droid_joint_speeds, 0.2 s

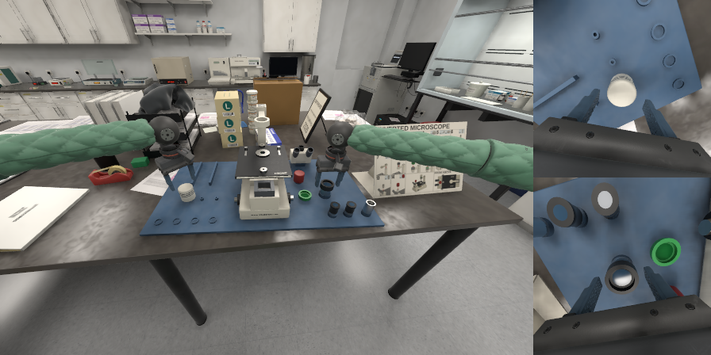R joints 90 56 -92 115 89 -88 57, 706 -263 967, 0 0 -100, -2 100 0, 74. L joints 98 60 -99 115 93 -86 101, 699 309 990, 0 0 -100, -73 69 0, 76. Torso joints 646. Base. Head -1 36. Camera 150 -2 1419, 80 -2 -60, -3 -100 0

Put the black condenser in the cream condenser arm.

[-0.03, -0.01, -0.01, -0.01, -0.02, 0.02, 0.00, 0.69, 0.00, 0.00, 0.00, 0.00, 0.00, 0.00, 0.00, 0.31, 0.000, 0.000, 0.000, 0.00, 0.00, 0.00]
